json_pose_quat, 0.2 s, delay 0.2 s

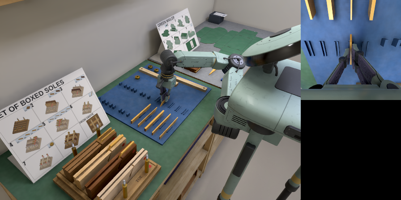R 584 -66 38, -1 0 -100, 100 2 -1, 5. Base. Camera 92 779 831, 44 -63 -64, -80 -59 3
{"arm": {"position": [0.584, -0.066, 0.038], "rotation": [0.000, -0.701, -0.713, 0.003], "gripper": 0.005}, "base": [0.000, 0.000, 0.000]}

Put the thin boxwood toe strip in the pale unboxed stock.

{"arm": {"position": [0.584, -0.065, 0.043], "gripper": 0.000}}
